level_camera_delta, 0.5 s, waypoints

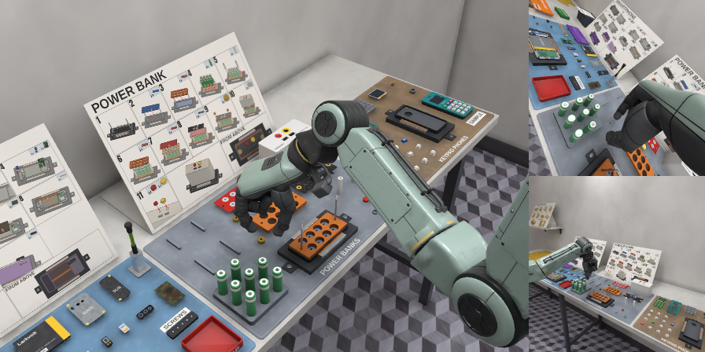R -21 725 736, 0 100 -1, -97 0 23, 16, tips 19 31 149, 20 80 150, 8 52 89, -13 49 79. Base. Camera 1665, -2 64 77, 100 3 0

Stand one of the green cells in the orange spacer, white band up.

R447515466501471500497t500503500i500499501m500501500r500500501
